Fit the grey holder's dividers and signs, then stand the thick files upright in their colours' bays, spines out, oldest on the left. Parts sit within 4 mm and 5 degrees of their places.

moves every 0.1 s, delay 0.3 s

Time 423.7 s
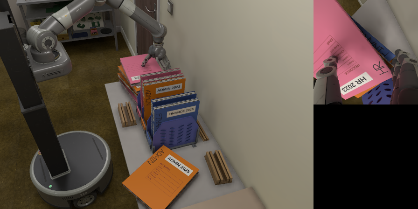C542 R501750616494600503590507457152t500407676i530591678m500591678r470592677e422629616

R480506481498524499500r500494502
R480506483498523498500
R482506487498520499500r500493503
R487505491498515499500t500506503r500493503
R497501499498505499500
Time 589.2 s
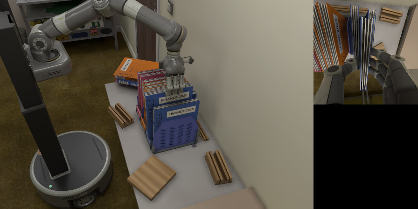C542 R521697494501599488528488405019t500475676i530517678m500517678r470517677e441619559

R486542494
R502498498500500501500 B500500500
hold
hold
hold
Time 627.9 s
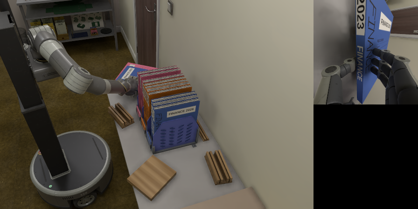C542 R468776600524560576519420557032t500470675i530526678m500526678r470526677e417671480

R504461512491499503500
R505463515491499503500t500512496i500494498m500494499r500495499
R506464517491500503500i500494498r500495499
R506464520491500503500t500512496m500495499
R507465522491499503500t500512496i500495499m500495499
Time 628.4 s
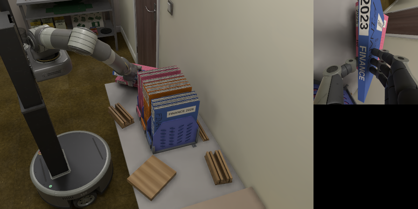C542 R468755603520574564523433570025t500474675i530523677m500523677r470522677e426631497

R508466524491499503500t500512496i500495499r500496499
R509469525491500503500t500512496m500495498r500496499
R509471525491500502500i500494498m500494498r500495499e482470562
R508474525491500502500e484480553
R508479523491500503500i500493498e487487549
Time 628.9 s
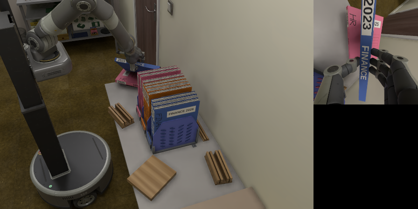C542 R472737614515585551526447581022t500476675i530521677m500521678r470521677e424599534

R508481523490500503500t500512496r500495498e489493543
R504481523490499502500m500494498r500494498e489496536
R490477522491495502500e484492528
R477473522493491501500m500493498e480489520
R471477521498490500500e482489508
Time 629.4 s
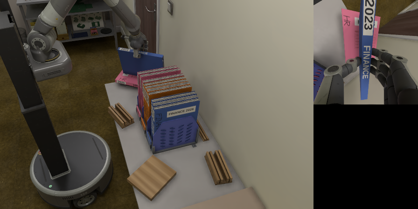C542 R476726628510593535528464589021t500477675i530521678m500521678r470521678e416589563

R473485519503492500500e488492499
R480490514505494499500
R487493509504495499500
R493494504
R498495501502499500500
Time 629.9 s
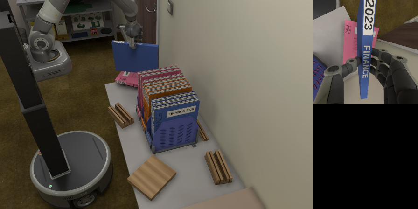C542 R465717640504596527516472595021t500476675i530520678m500520678r470520678e408584572

R499496500
hold
hold
hold
hold
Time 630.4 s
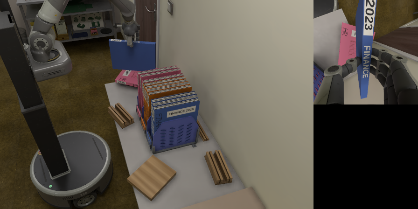C542 R462716643503595531512468594021t500476675i530520678m500520678r470520678e407583571

R505501511501503500500
R510506523501506500500
R512510529501506499500
R512510527501506499500
R506510513
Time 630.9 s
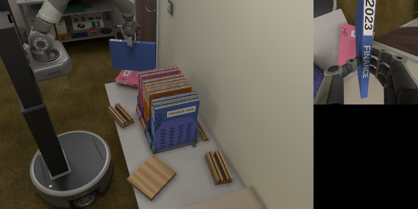C542 R463716645504595532513468594021t500476675i530520678m500520678r470521678e408584572

R500509498502501499500
R496506480504500498500
R492503466507500498500
R491506461508500499500
R492509463508500499500
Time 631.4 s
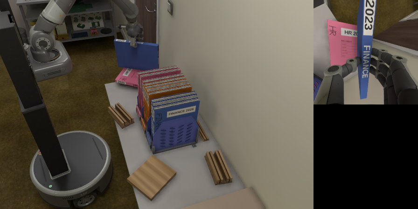C542 R467725656507595532520467592021t500476675i530520678m500520678r470520678e414591581

R493511466507500499500
R492514466506500499500
R492520468507500499500
R492522469507500499500t500515495i500497500m500496499r500497500
R492525469507500499500
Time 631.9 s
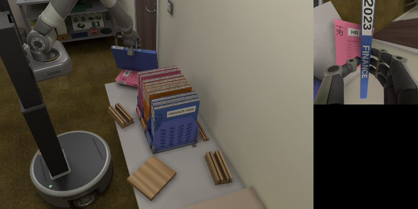C542 R463729638510589544519454587020t500475676i530519677m500519677r470519677e418590557

R492531469508499499500
R491534468509499499500t500515495i500499501m500499501r500499501
R492537471509500499500t500514495i500500501m500500501r500500501
R492539475508500499500t500512496i500501501
R493539479508500499500t500505498
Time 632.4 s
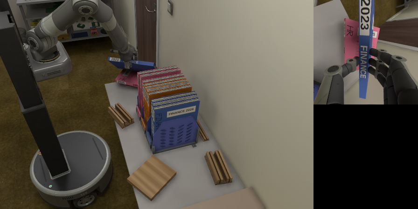C542 R460741619513581557517441579020t500473677i530517676m500517676r470517676e427607524

R493540482507500499500t500500499i500501500m500501500r500501500
R494540485507499499500r500501500
R495538489506499499500t500502499i500502500m500503501r500502500
R496534491505500499500t500502499i500504500m500505501r500504500
R498527494504500499500t500500499i500509501m500509502r500509501
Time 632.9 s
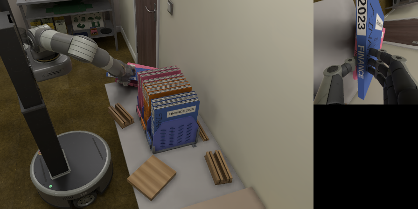C542 R457762606516568572515427566024t500468678i530517676m500516675r470517676e424646489

R499519495503500500500t500501497i500512501m500512502r500512501
R499509496t500497497i500515502m500516502r500515502
Rt500498496m500511501r500510501
R500500500499500500500t500498499i500506501
R500500501
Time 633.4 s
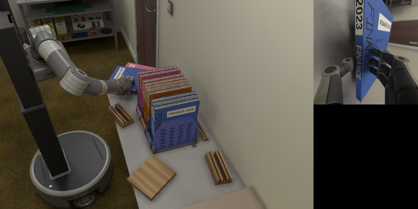C542 R455779603516558580513419557038t500463678i530525676m500524676r470525677e412676478

Rm500501501r500501500
Ri500501500
hold
hold
hold
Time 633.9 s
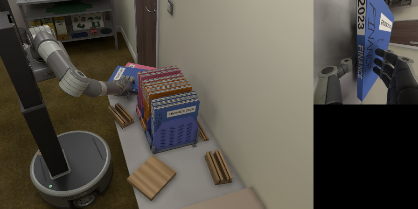C542 R455779602516559579513419557050t500462675i530535678m500535678r470535678e412676478

hold
R500501500
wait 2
R497498488
R496495477499501501500
R499489479495502506500
R504483489490503512500
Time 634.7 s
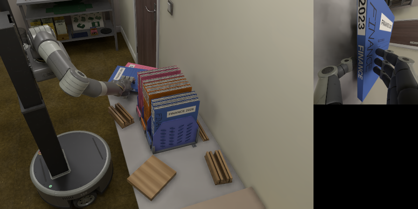C542 R455779602516559579513419557050t500462675i530535678m500535678r470535678e412676478

R508479500488503514500
R508476507488504513500
R507474510488505512500
R505475513487506512500e527430568
R504476516487506511500e520433575
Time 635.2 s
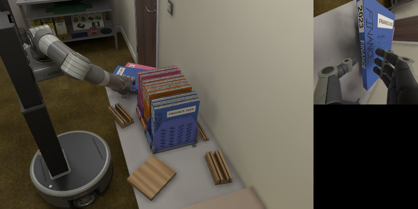C542 R456773594510570571526430566050t500462675i530535678m500535678r470535678e420652484

R503476518487507510500e510440577
R501476520486509509500e500448576
R499476522486509508500e493455574
R497478523487510506500e487461571
R496480523487511505500e482467566
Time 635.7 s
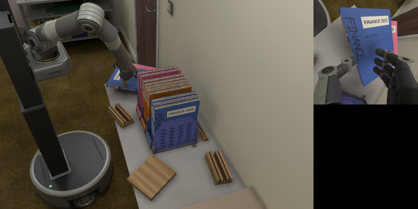C542 R458759601501586551548455575050t500462675i530535678m500535678r470535678e432616520

R493481523488511503500e478473561
R492483523488512502500e476477556
R490486523489512501500e475483552
R489489522490512499500e474487548
R487492521490512498500e474490545
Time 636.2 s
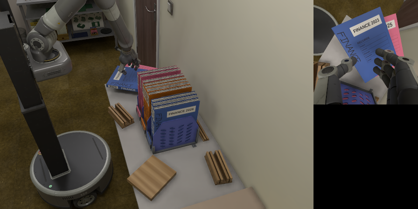C542 R456747613499596529567479571050t500462675i530535678m500535678r470535678e424595557

R486495521491512497500e474493543
R485498521491513495500e473496542
R483501519492513494500e473499541
R483504518493512493500e472501540
R482507517495511492500e471504539
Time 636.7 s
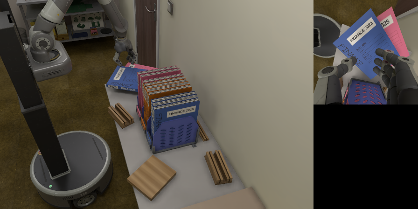C542 R450742625505599510582490556050t500462675i530535678m500535678r470535678e409588583

R482509515496511492500e470506538
R481510514496511491500e468509538
R481511513497511490500e465511539
R481513512498510489500e463514538
R482514511498509489500e461517536
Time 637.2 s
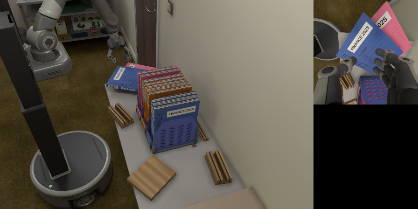C542 R441744634519598496592484537050t500462675i530535678m500535678r470535678e394590604

R483514509499509489500e456520536
R484514508500509489500
R484515506501508489500
R484515505501507488500
R484516504502507487500
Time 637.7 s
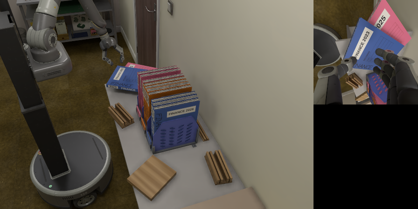C542 R431751640536592487592467520050t500462675i530535678m500535678r470535678e373598624

R483519504503507486500
R483521502503507485500
R485522500504507484500
R487524498505506483500
R491525496505505483500
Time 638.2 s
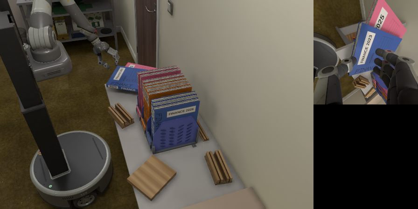C542 R423760643554582483584446505050t500462675i530535678m500535678r470535678e342616639

R496522495505504485500
R502517495504503489500
R504512497502502493500
R503507499501501497500
hold
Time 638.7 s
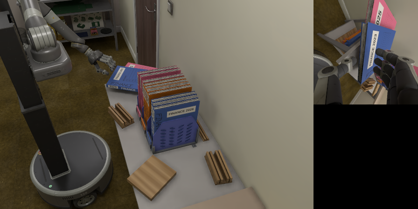C542 R418772642575564482563423490050t500462675i530535678m500535678r470535678e310648640

hold
hold
R506506498
R512511496
R514510496
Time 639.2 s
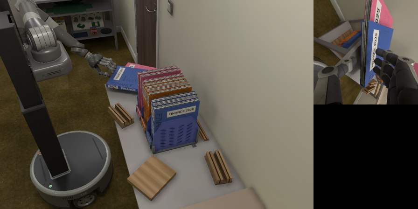C542 R419776641579559482558419487050t500462675i530535678m500535678r470535678e306657639

R514506497
R514503496
R512500497
R507499498
hold
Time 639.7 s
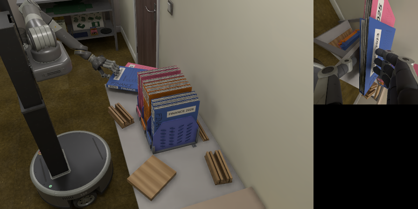C542 R425780640578559482558420487050t500462675i530535678m500535678r470535678e309662641

hold
Rt500503500i500496500m500495499r500496500
Rt500511500i500489500m500487499r500489500
Ri500489500m500488500r500489500
Rt500511500i500488500m500489500r500488500
R500500500t500502500i500500499m500499500r500500499
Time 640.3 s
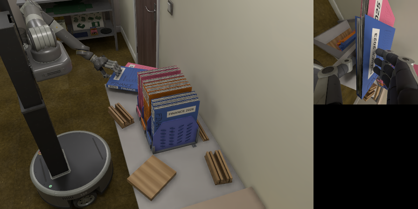C542 R428780639578559482558420487049t500462675i530535678m500534678r470534678e310663642

Rt500507497i500498498m500497498r500498498
R501501500500500500500t500513495i500496497m500494497r500495497
Rt500514495i500494498m500493497r500494498
Rt500514496i500493499m500492498r500493499
R500499500
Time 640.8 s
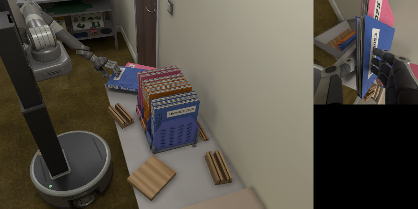C542 R428780639579559482558419487036t500468676i530528678m500527679r470527678e310664642

Rm500491498
hold
hold
R501485500501500503500
R503469499501500506500
R506456498502500508500
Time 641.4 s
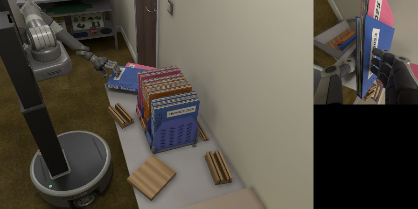C542 R428780639579558482557419487034t500469675i530526678m500527678r470526678e310665641

R510447498502500508500m500494498e527430499
R514445496502500508500e534426494
R518446495502500508500t500513496i500495498m500493498r500494498e539427488
R521449494502501508500i500495499e543433483
R524452494501501508500t500512497r500495499
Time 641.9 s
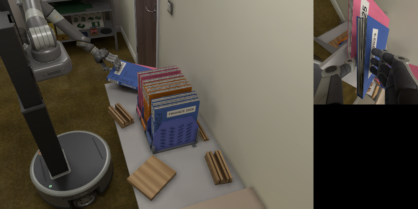C542 R430763639574566484564425486029t500471675i530524677m500523677r470524678e316642642

R526455494501500507500
R529456494502500507500t500512497i500496499m500494499
R532458493502500507500i500495499r500495499e552451460
R536459492502500507500t500512496i500495499m500493499e551459457
R538461492502501507500t500512496i500494499m500493498r500494499e545468459
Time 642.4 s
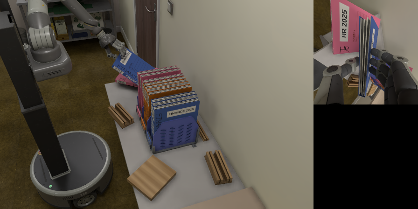C542 R443736636563577486575436484023t500475675i530521677m500521677r470521677e340605631

R540463492502500507500m500493497e540478465
R541467491502500508500t500513496m500492497r500494498e537486471
R542471490502500509500i500494498r500493498e535492476
R535469489503500510500e531493474
R525464486504500511500r500493497
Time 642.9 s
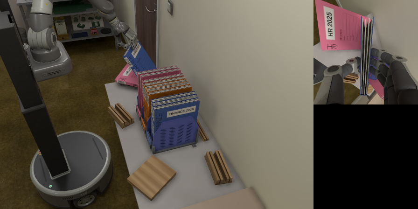C542 R463715631551585488583448481020t500476675i530520678m500520678r470520678e367584610

R513461477504501512500
R503463464504503511500t500512496
R496468454504504510500
R492472450502505510500
R491474450501505509500
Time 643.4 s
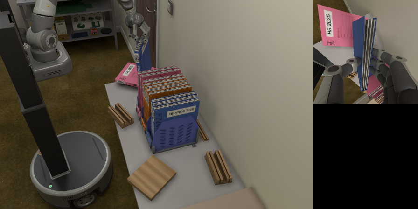C542 R479699623531595493592468477021t500476675i530520678m500520678r470521679e383579594

R491476452501505508500t500515495
R489477451500505508500
R488476451500504507500
R488476451499504507500
R487476450498504507500
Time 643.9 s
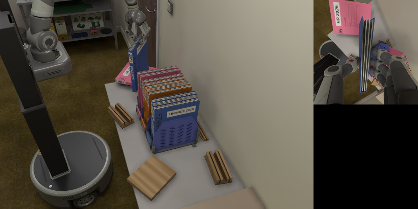C542 R476685597513599497593487467021t500475676i530519678m500519678r470519677e381573577

R487476451498505506500
R487476452498505505500
R487476452497505505500
R488477451496505505500
R490478450496505504500
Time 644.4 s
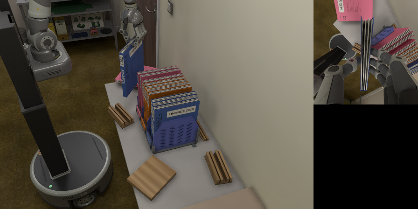C542 R470674570501600496591498459020t500475676i530519677m500519677r470519677e376570566

R492478450497506503500
R494477450496506503500
R497478450496506502500
R501478450496507501500
R504478449496507500500
